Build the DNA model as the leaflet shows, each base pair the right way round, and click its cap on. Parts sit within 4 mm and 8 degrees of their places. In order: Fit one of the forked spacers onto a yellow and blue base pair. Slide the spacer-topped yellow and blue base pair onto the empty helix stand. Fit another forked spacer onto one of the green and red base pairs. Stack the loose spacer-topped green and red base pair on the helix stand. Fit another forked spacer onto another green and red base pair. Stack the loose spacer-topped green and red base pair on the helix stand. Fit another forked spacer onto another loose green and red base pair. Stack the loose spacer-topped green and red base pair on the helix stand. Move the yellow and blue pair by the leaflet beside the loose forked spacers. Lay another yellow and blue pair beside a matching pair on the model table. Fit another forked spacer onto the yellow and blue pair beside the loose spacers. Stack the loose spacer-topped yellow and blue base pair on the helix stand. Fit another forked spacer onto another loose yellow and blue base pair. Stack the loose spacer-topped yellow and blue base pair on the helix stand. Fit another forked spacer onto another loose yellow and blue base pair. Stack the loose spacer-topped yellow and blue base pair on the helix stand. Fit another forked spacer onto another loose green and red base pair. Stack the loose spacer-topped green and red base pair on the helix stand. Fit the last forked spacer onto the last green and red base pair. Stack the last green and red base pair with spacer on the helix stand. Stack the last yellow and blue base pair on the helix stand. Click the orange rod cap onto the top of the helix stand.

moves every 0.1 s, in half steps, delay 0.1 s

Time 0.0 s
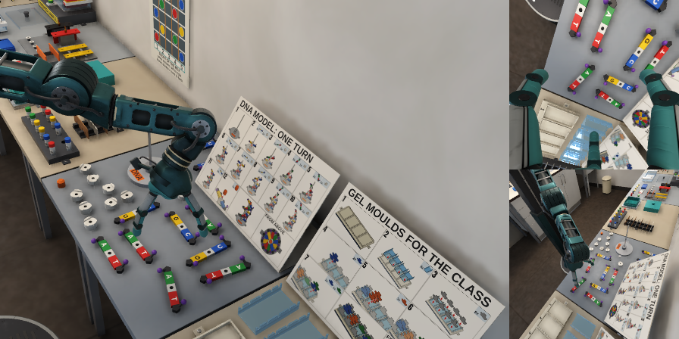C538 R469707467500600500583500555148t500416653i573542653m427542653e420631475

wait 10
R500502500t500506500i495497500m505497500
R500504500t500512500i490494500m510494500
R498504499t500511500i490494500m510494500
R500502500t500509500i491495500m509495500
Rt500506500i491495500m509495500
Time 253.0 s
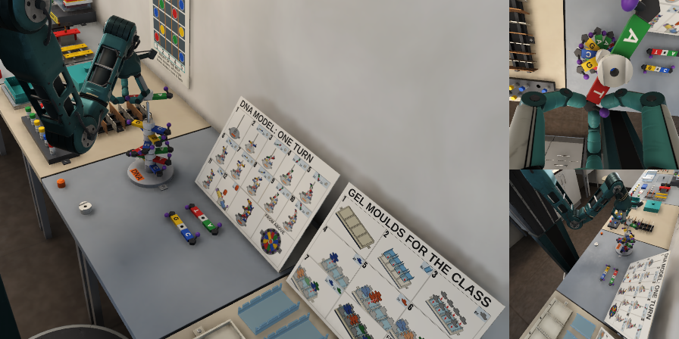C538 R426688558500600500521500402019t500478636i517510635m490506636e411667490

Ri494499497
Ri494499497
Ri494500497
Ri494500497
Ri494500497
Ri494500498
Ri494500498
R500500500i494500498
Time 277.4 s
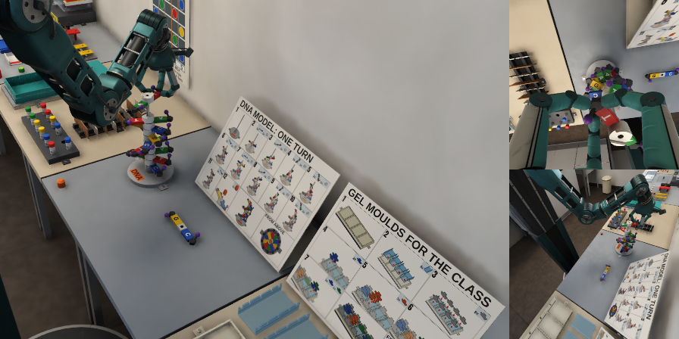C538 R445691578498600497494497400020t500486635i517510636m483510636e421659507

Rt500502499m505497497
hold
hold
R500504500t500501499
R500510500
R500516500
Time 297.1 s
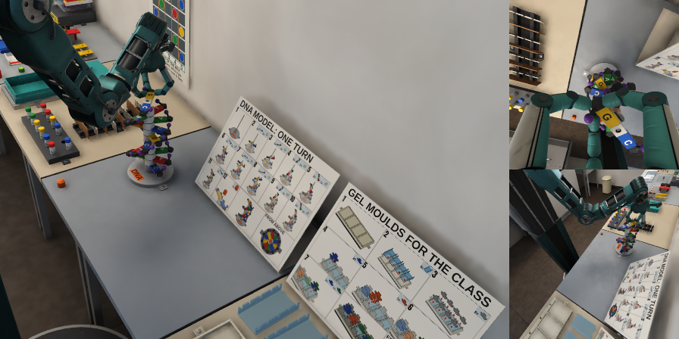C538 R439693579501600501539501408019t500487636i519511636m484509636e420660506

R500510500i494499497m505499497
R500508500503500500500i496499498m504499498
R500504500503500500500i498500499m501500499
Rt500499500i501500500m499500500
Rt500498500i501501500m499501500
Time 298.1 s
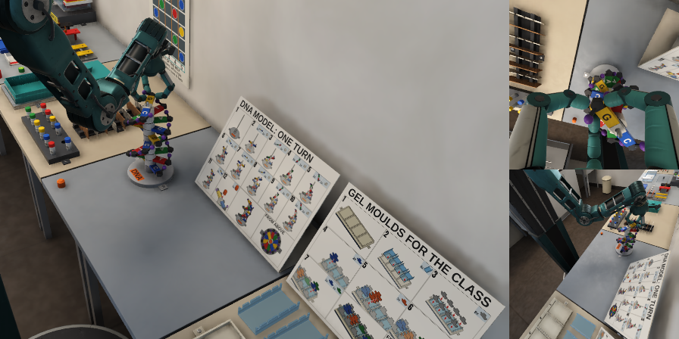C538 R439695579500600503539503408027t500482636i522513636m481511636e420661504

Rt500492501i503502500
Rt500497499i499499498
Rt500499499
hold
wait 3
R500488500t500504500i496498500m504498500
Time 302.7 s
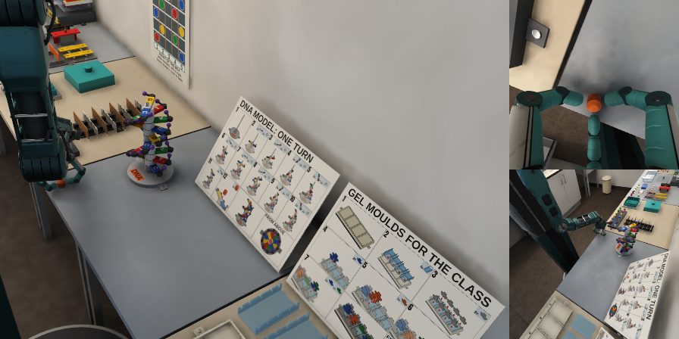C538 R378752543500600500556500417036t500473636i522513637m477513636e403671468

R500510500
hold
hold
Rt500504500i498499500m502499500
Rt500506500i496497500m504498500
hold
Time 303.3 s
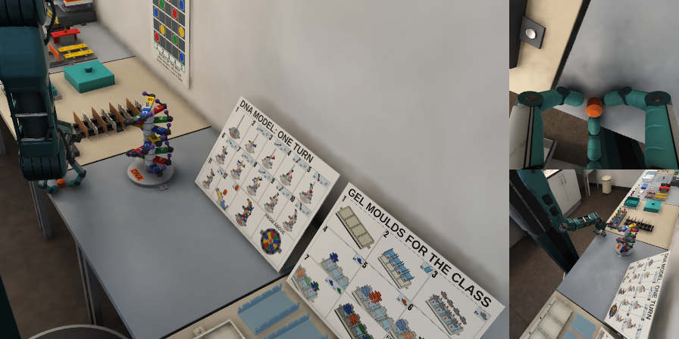C538 R378753543500600500556500417033t500476636i522512637m478513636e402671469

Rt500504500i496497500m504498500
Rt500503500i496497500m504498500
Rt500503500i496497500m504498500
Rt500503500i495497500m504498500
Rt500504500i498499500m504498500
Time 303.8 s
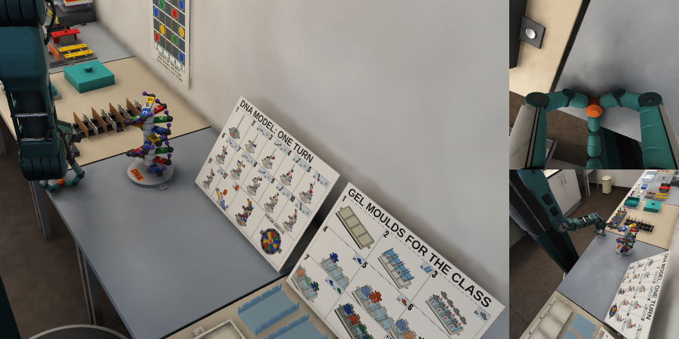C538 R378753543500600500556500417020t500482637i515509637m484509636e402671469

Rt500500499i498499498m502499499
Rt500502498i495497496m504498497
Rt500504496i493496494m507496494
Ri493496495m506496495
hold
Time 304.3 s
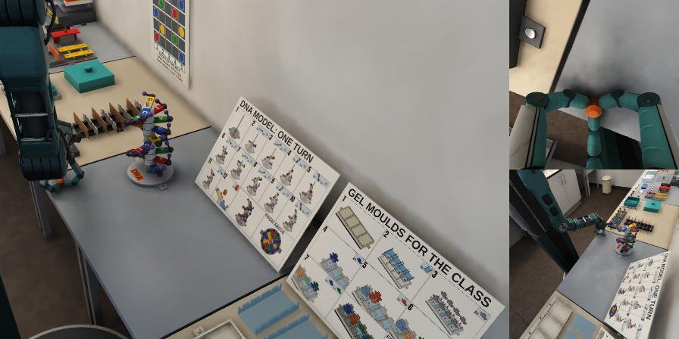C538 R378753543500600500556500417017t500483636i514508636m485509635e402671468

Rt500503498i494497497m505497497
hold
hold
R500486500
R502472499
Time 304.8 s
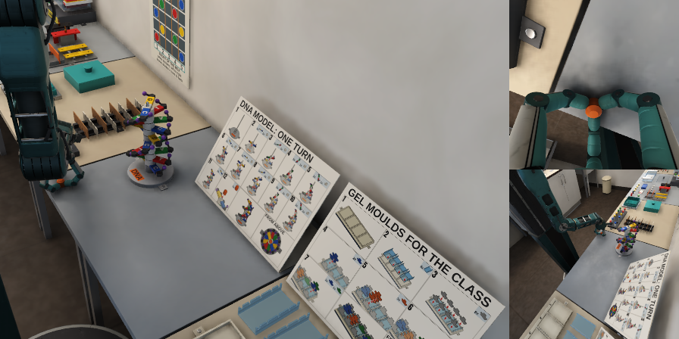C538 R378753543500600500556500417017t500482635i514508636m485509635e402671469

R504454499
R513440500
R531424503
R549416503499502498500
R561408504
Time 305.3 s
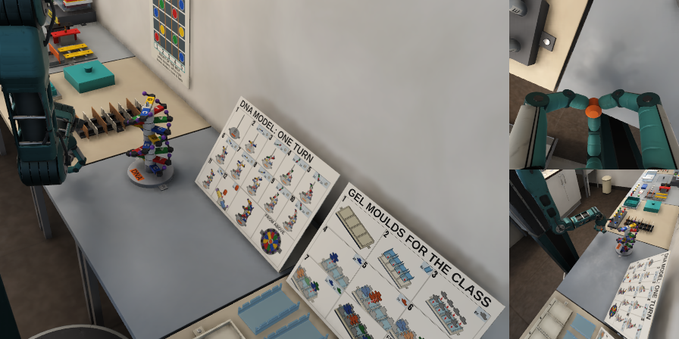C538 R383738543500600501555501417017t500482635i514508636m485509635e403671464

R565404503499504498500
R568404503
R568404506500502500500
R570406509500502500500
R574408514
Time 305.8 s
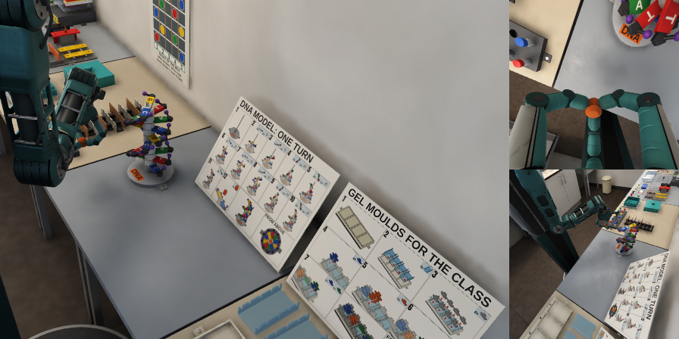C538 R400714544500600501553501415017t500483635i514508636m485509635e402671464

R578412519497502500500
R581418526
R588428537499500498500
R592438545499498498500
R592452554499496498500
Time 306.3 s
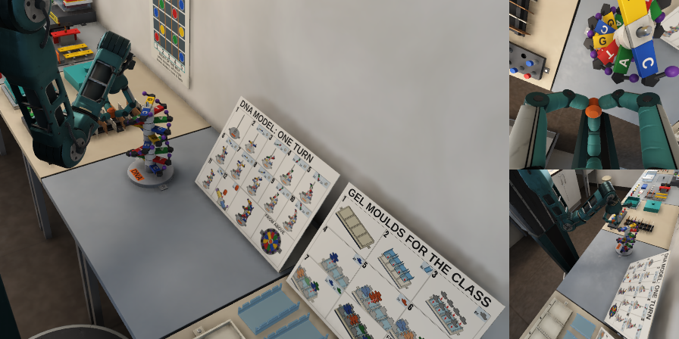C538 R421693551500600501553501415017t500483635i514508636m485509635e408670481

R587462558500496500500
R571474551500496500500
R554484541500496500500
R530500524
R515512511
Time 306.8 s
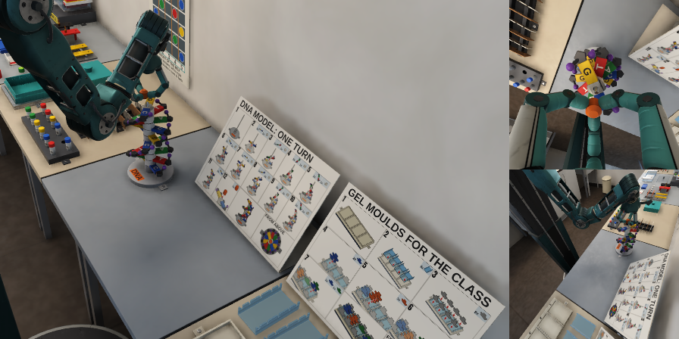C538 R439685563499600500556500417017t500483635i514508636m485509635e421663499

hold
hold
hold
R500502500
hold
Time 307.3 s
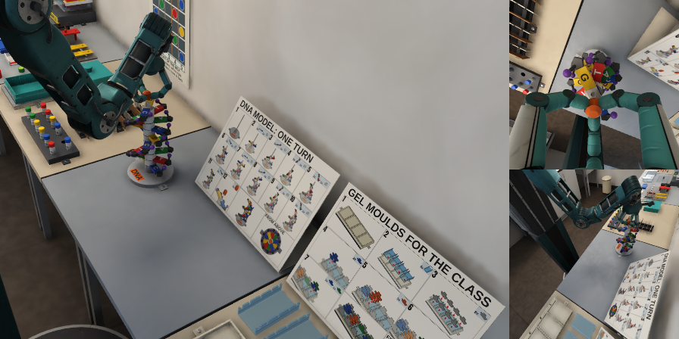C538 R440687564500600500556500417017t500483635i514508636m485509635e421662500

Ri495496496m505496497
Ri495496496m505496497
Ri495495496m505496497
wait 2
R500502500502500499500i495495497m505496497
R501506502i495495497m505496497
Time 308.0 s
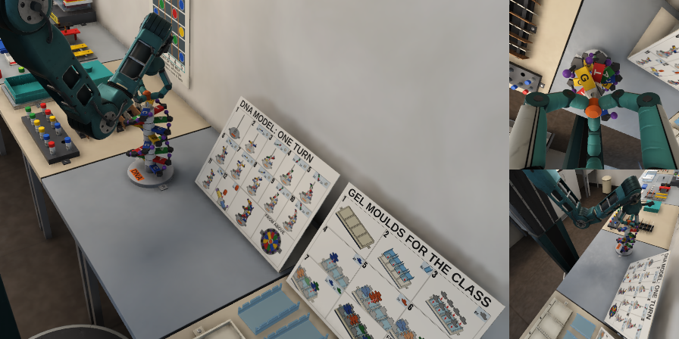C538 R440687564500600500556500417017t500483635i514508636m485509635e421662500

R501510502503500497500i495495497m505496497
R501512502503500497500i495495496m505496497
R498510501i495495496m505496497
R498508501i495495496m505496497
R500508500i495495496m505496497
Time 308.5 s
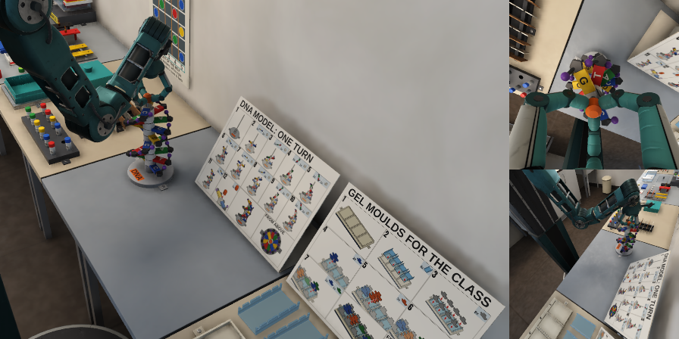C538 R440689564501600502556501417017t500483635i514508636m485509635e420663498

R500508500i495495496m505496497
R500508500i495495496m505496497
R500506500i495495497m505496497
Ri495495497m505495497
Ri495495496m505495496
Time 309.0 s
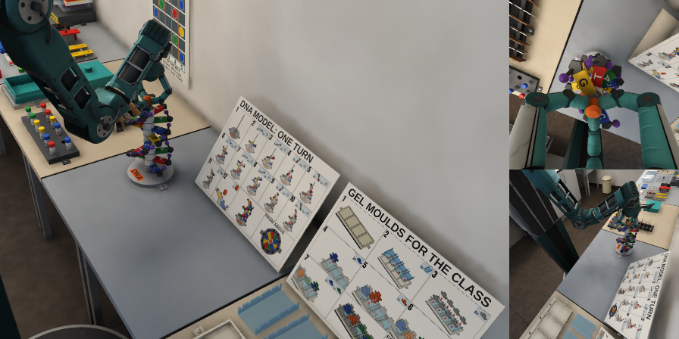C538 R440691564501600502556501417017t500483635i514508636m485509635e420664497

Rt500503499i495495496m505495497
Ri495495496m505495497
Rt500504498i493494495m506494496
R500504500t500509494i488491490m512491491
R500508500t500511492i485489487m515490488
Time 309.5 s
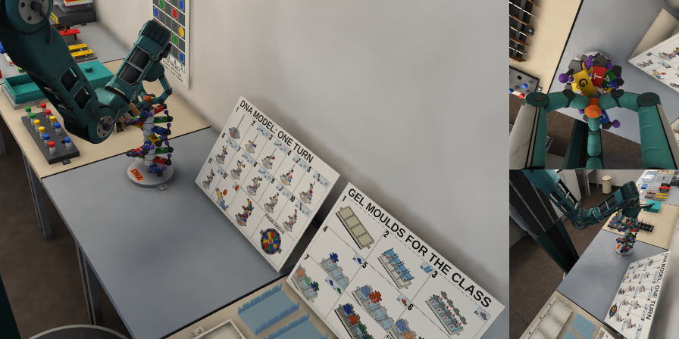C538 R440691564501600502556501417017t500482636i514508636m485508635e420664497

R500512500t500511493i485489487m515490488
R500512500i485489487m515490488
R500514500i485489487m515490488
R500520500i485489487m515490488
R500524500i485489488m515490489
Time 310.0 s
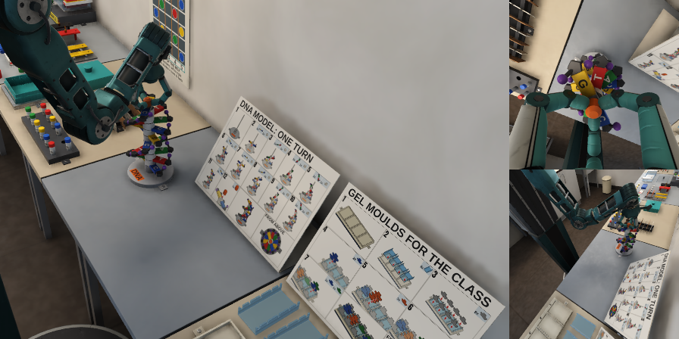C538 R440693564502600503556502417016t500483635i514508635m486508635e420664497

R500526500i485489488m515490489
R500530500
R500532503
hold
hold
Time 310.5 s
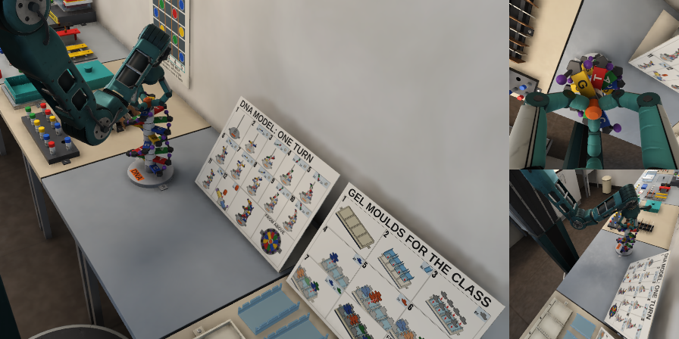C538 R440693564502600504556502417017t500483634i514508634m485509633e419664496

R500522500
R500514500
R500508500
R500502500
R500500500
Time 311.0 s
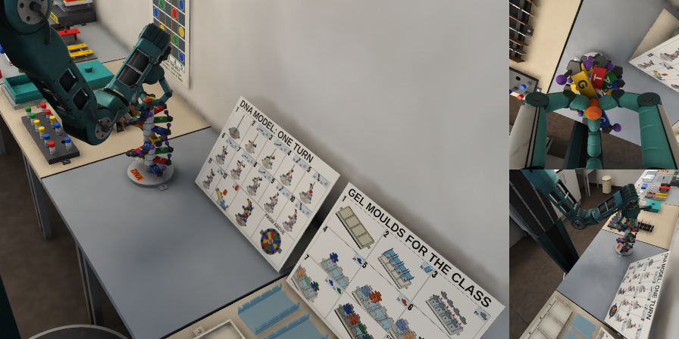C538 R440693564502600503556501417017t500483634i514508634m485509634e419664496

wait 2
Rt500508495i488493492m512493493
Rt500505497i491495494m509495495
R498498501t500504498i493496496m506496497
R498496501t500502499i495497497m505497498
R500492500t500501499i496498498m504498498
R500488500t500501499i497498498m503498498
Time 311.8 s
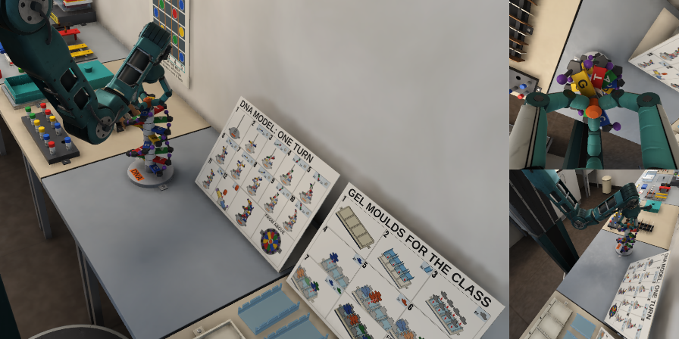C538 R440693564501600502556501417017t500483635i514508636m485509635e420664497

R501488502t500501499i497498498m502499498
R500486503i498499498m502499498
Rt500501499
hold
Rt500500501i498499499
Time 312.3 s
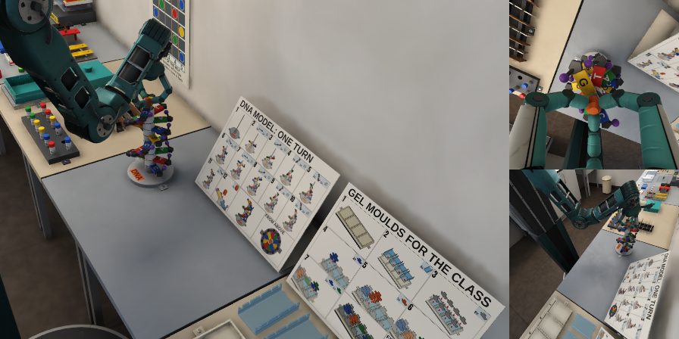C538 R440691564501600502556501417019t500482636i514508636m484509636e420664498

hold
Ri499499499
Rm502498498
hold
R500500500i499500500m501500500
Rt500499500i501500500m499500500
Rt500498500i501501500m499501500
Rt500497500i502501500m498501500
Rt500497500i502501500m498501500
Rt500495500i506503500m495503500
Rt500490500i510506500m491505500
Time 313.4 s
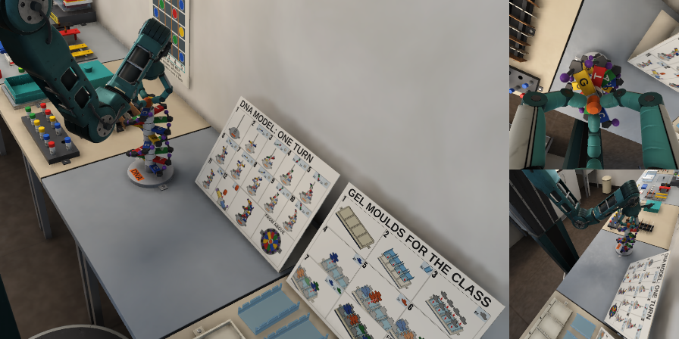C538 R440690564501600502556501417025t500479637i517510637m482511637e420663498

hold
hold
R500498500i503502500
R499490498
R497480497
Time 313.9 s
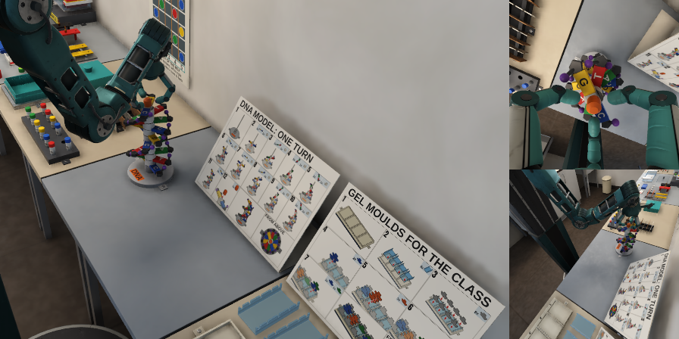C538 R440690564501600502556501417045t500469637i526515637m473516637e420663498

R494478489
R488484476
R476494455
R465502433498500501500
R457510416
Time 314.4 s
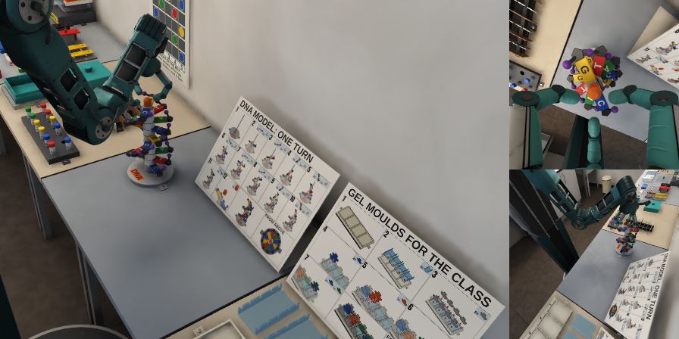C538 R438687559501600502556501417046t500469637i527516637m473516637e419665495

R455516408
R452520405498500501500
R455520405496500501500
R460522414
R467520429
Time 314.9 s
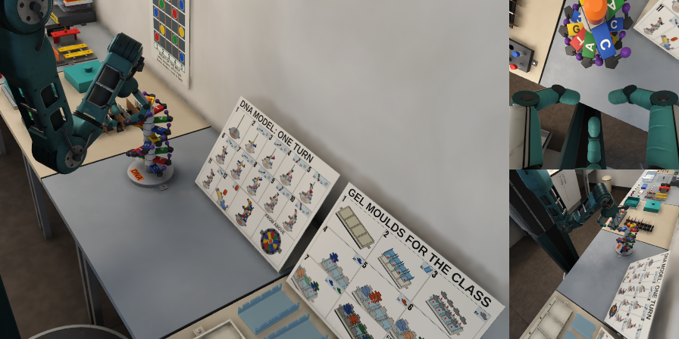C538 R426690536501600501556501417046t500469637i527516637m473516637e407670475

R475514448498500501500
R486508467
R496504485
R499502496
hold
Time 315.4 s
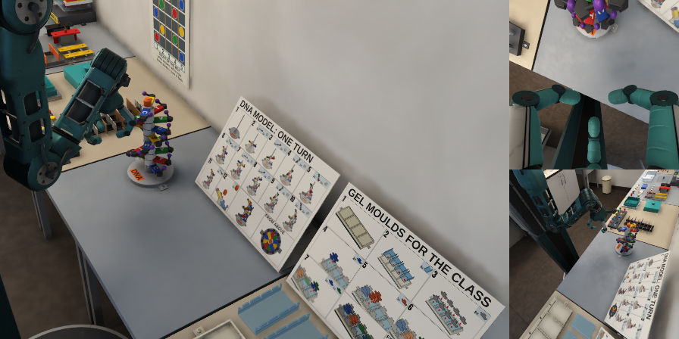C538 R421693524500600501556500417046t500469637i527516637m473516637e399671462

hold
hold
hold
hold
hold
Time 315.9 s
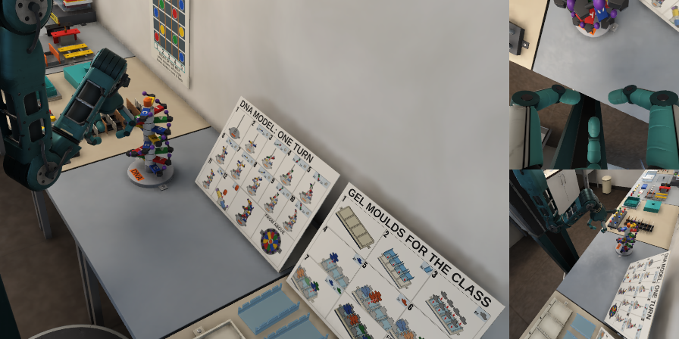C538 R420694524500600500556500417046t500469637i527516637m473516637e399671462

hold
hold
hold
hold
hold
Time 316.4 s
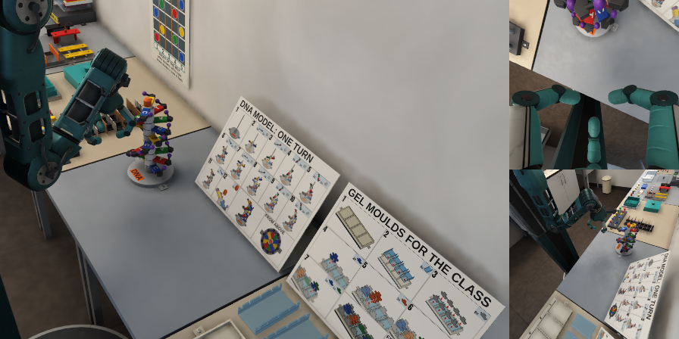C538 R420694524500600500556500417046t500469637i527516637m473516637e399671462

done
